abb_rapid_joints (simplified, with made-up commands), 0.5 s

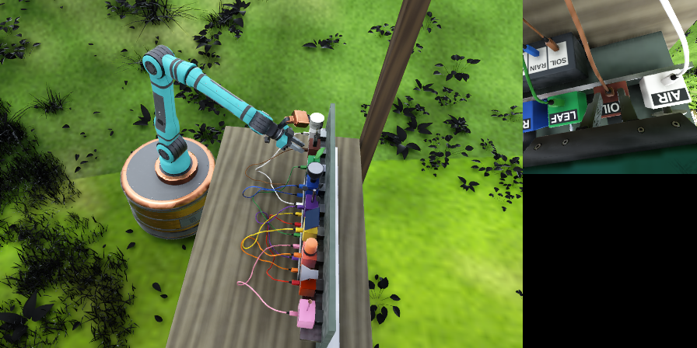R joints 19 1 104 45 29 -56, 814 -174 1003, 82 9 -56, -11 99 0, 28. Base. Camera 882 -1327 2198, -13 62 -77, 97 23 2
MoveAbsJ [18.8,1.3,104.0,45.4,29.4,-56.2], v10, fine, tool0;
g_MoveTo 27.8;
Set_base [0.0,0.0,0.0];

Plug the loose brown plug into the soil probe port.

MoveAbsJ [21.5,-4.8,104.9,32.3,40.0,-45.1], v150, fine, tool0;
Set_base [0.2,0.0,0.0];
